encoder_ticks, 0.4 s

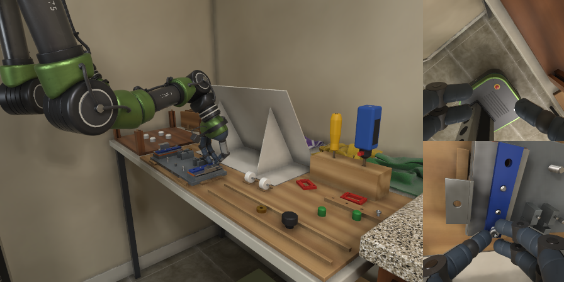R joints -21 4 92 -28 -88 -80, 522 -79 64, 17 28 -95, -27 94 23, 2, tips 0 -11 146, 12 10 147, -12 7 146. L joints 52 -8 121 43 -110 103, 326 423 159, 0 0 -100, 75 -66 0, 40, tips 0 29 129, 12 -28 131, -12 -28 131. Torso joints 739. Base. Camera 44 -775 366, 54 80 -28, 82 -57 -5
1812,2099,3096,1728,1052,1139,2,0,-11,146,12,10,147,-12,7,146,2642,1955,3425,2535,802,3218,40,0,29,129,12,-28,131,-12,-28,131,739,0,0,2048

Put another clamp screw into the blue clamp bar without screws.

1812,2099,3095,1729,1052,1139,12,0,-16,146,12,16,147,-12,12,146,2642,1955,3425,2535,801,3218,40,0,29,129,12,-28,131,-12,-27,131,739,0,0,2048
